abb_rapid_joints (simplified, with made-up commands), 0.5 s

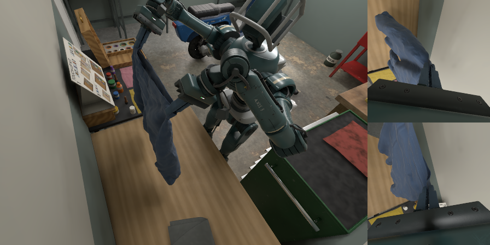R joints 117 33 -73 87 -90 80 -39, 547 -89 1419, 63 37 -68, 74 -1 67, 4. L joints 113 49 -66 86 87 -93 -56, 548 259 1417, 65 -20 -73, 75 0 66, 3. Torso joints 499. Base. Camera 673 569 1818, -29 -52 -80, -91 40 7
T_ROB_R: MoveAbsJ [116.6,33.5,-72.9,86.9,-90.0,80.3,-39.2], v10, fine, tool0;
T_ROB_R: g_MoveTo 3.9;
T_ROB_L: MoveAbsJ [112.9,48.6,-65.6,85.9,86.8,-92.5,-55.6], v10, fine, tool0;
T_ROB_L: g_MoveTo 3.4;
Set_torso [498.7];
Set_base [0.0,0.0,0.0];

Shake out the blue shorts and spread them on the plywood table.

T_ROB_R: MoveAbsJ [116.7,33.5,-72.9,87.0,-90.1,80.4,-39.1], v10, fine, tool0;
T_ROB_R: g_MoveTo 6.3;
T_ROB_L: MoveAbsJ [112.9,48.6,-65.5,85.9,86.8,-92.5,-55.7], v10, fine, tool0;
T_ROB_L: g_MoveTo 5.0;
Set_base [-0.1,0.0,0.0];
